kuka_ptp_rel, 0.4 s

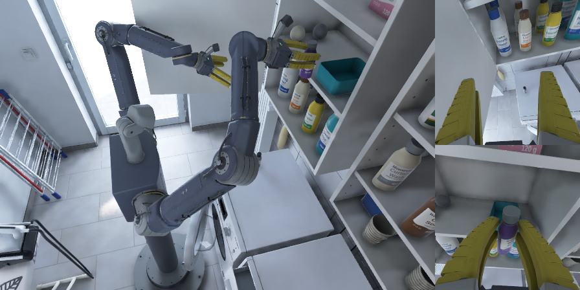R joints 143 16 -87 73 -144 100 29, 645 -74 905, 97 -6 -22, -6 -100 0, 33. L joints 7 147 33 124 -93 54 47, 484 238 678, 87 0 -50, -8 -99 -14, 110. Camera 114 -728 1343, 21 63 -74, 95 -30 2

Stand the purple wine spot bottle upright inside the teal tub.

R: PTP_REL {A1 -4.39, A2 -5.39, A3 1.55, A4 -16.12, A5 -0.42, A6 -10.84, A7 -4.68}
R: GRIP(1.6)
